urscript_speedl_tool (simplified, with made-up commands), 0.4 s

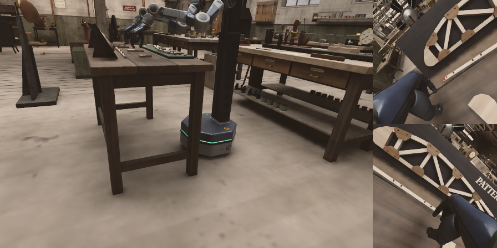R -426 127 1793, 1 100 1, -94 1 -34, 15, tips 15 25 124, 16 68 126, 6 44 74, -10 40 66, -22 39 60. L -309 128 1494, 1 100 0, 91 -1 41, 16, tips 15 -25 124, 15 -69 126, 7 -44 74, -10 -40 66, -21 -39 60. Base. Camera 1067, 2 40 92, 100 -5 0

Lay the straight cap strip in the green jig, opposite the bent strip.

right: speedl(in_tool([0.067, 0.107, -0.001, -0.02, 0.00, -0.06]), a=5)
right: rq_move(211)
right: set_thumb([0.000, 0.000, 0.000])
right: set_index([0.000, 0.000, 0.000])
right: set_middle([0.000, 0.000, 0.000])
right: set_ring([0.000, 0.000, 0.000])
right: set_little([0.000, 0.000, 0.000])
left: speedl(in_tool([-0.064, -0.111, 0.000, 0.00, 0.00, 0.11]), a=5)
left: rq_move(210)
left: set_thumb([0.000, 0.000, 0.000])
left: set_index([0.000, 0.000, 0.000])
left: set_middle([0.000, 0.000, 0.000])
left: set_ring([0.000, 0.000, 0.000])
left: set_little([0.000, 0.000, 0.000])
set_base([0.000, 0.000, 0.000])
